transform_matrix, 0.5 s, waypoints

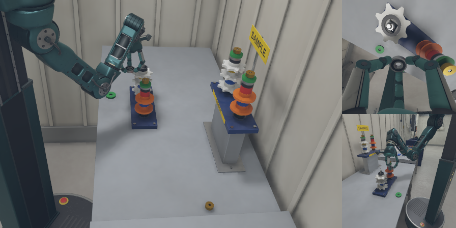R 172 439 203, -1 -1 -100, 52 -85 0, 37, tips 0 -28 152, 22 13 152, -23 13 152. Base. Camera 728 -744 995, -22 75 -62, 93 35 9
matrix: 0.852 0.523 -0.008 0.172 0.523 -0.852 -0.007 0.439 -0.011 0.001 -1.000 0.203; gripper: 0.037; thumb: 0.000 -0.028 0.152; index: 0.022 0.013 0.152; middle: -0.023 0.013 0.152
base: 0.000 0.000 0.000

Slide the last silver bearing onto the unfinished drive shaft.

matrix: 0.885 0.466 -0.001 0.195 0.466 -0.885 -0.007 0.514 -0.005 0.006 -1.000 0.232; gripper: 0.022; thumb: 0.000 -0.022 0.150; index: 0.013 0.008 0.149; middle: -0.016 0.009 0.149
